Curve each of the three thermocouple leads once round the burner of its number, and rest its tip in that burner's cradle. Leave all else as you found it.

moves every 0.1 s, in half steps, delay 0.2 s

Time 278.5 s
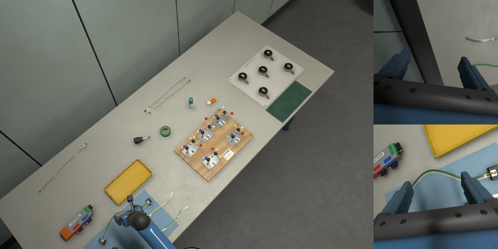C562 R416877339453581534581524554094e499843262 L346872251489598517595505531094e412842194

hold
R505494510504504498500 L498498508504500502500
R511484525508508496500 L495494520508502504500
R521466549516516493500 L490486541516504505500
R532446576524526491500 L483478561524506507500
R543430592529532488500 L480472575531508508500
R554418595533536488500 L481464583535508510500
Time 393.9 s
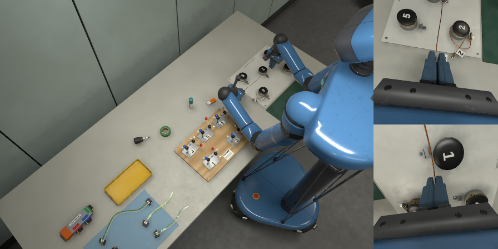C562 R622889564500600500429500570005e656838492 L571880513552568552571500430007e580839413

R500508502500498500500 L500502500
R500516502 L502504498500498502500
R500524502 L502506496
R498528502500498500500 L498510498
R498528504500496500500 L496512500
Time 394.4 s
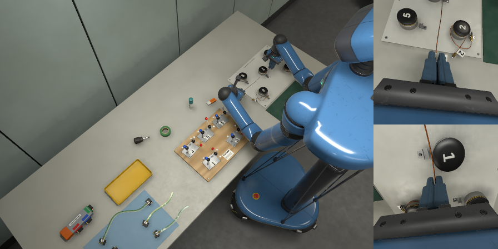C562 R622891565500600500428500570005e656838493 L571881513551568553572500430007e580839413

R498526508502492500500 L496510502
R499518514502476500500 L502508506
R499508520502458500500 L506506508
R497502522502448500500 L506504508
R495500522502444500500 L506504508
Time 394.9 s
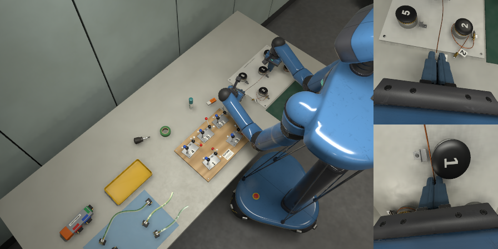C562 R621898566500600499419500559005e655838494 L572884514551568553572500430007e580839413

R493500522502444500500 L506504508
R489500521502442500500 L507506510
R489500519502442500500 L507506510
R491500519500442500500 L509508510
R493500514500442500500 L511510509
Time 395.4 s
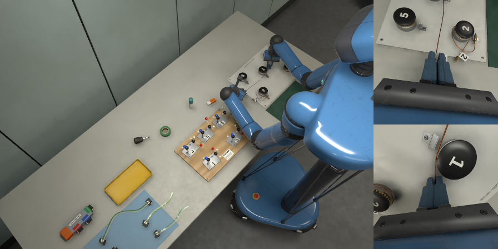C562 R619898571500600500401500510005e653836499 L574885516551568553572500430007e580838415

R495500514500442500500 L511510511
R495500512500442500500 L511512513
R495500510500442500500 L513514513
R496500508500442500500 L513514513
R498500508500442500500 L515514513
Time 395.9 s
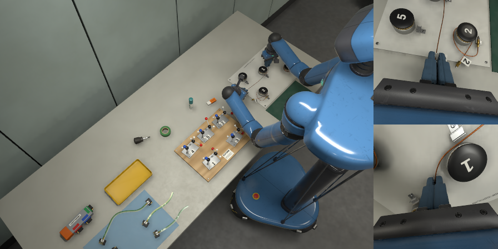C562 R617898575500600500410500457005e651834503 L577888520551568552572500430007e580838417

R500500508500444500500 L515512515
R500500508500444500500 L515512517
R496500506500442500500 L515512515
R492500506500442500500 L513512513
R486500507500444500500 L511510511
